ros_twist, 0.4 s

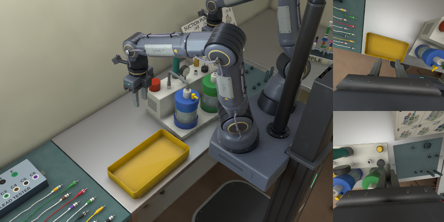R 445 -161 262, 0 0 -100, -7 -100 0, 11. L 350 377 324, -1 0 -100, 17 -99 0, 39. Base. Camera -383 999 1121, 52 -54 -66, -72 -70 0

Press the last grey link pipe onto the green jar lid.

right_twist: {linear: {x: 0.029, y: 0.178, z: -0.009}, angular: {x: 0.00, y: 0.01, z: -0.06}}
right_gripper: {position: 0.000}
left_twist: {linear: {x: 0.000, y: 0.002, z: -0.001}, angular: {x: 0.00, y: 0.00, z: 0.00}}
left_gripper: {position: 0.039}
cmd_vel: {linear: {x: 0.000, y: 0.000}, angular: {z: 0.000}}
